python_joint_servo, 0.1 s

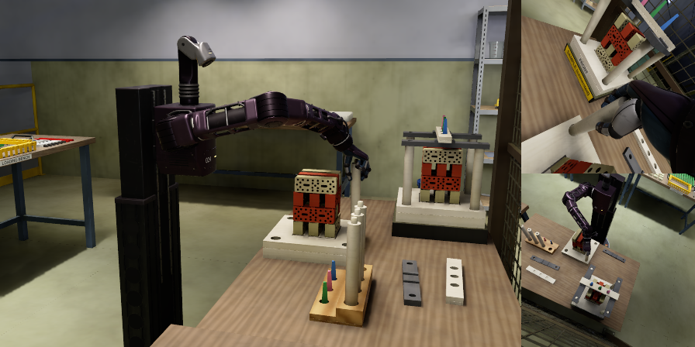R joints 107 5 -113 77 83 -46 50, 582 112 211, 1 0 -100, 87 50 0, 23, tips 12 21 104, 20 56 105, 5 57 105, -9 36 47, -18 35 43. Torso joints 643. Base. Camera 750 -1594 586, -27 94 -21, 96 28 0
arm.servo_j([1.861, 0.094, -1.975, 1.343, 1.440, -0.804, 0.879])
arm.gripper.move(0.023)
arm.move_thumb(0.012, 0.021, 0.104)
arm.move_index(0.020, 0.056, 0.105)
arm.move_middle(0.005, 0.057, 0.105)
arm.move_ring(-0.009, 0.036, 0.047)
arm.move_little(-0.018, 0.035, 0.043)
torso.move(0.643)
base.move(0.000, 0.000, 0.000)

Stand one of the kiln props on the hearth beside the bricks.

arm.gripper.move(0.028)
arm.move_thumb(0.012, 0.017, 0.104)
arm.move_index(0.020, 0.059, 0.105)
arm.move_middle(0.005, 0.060, 0.105)
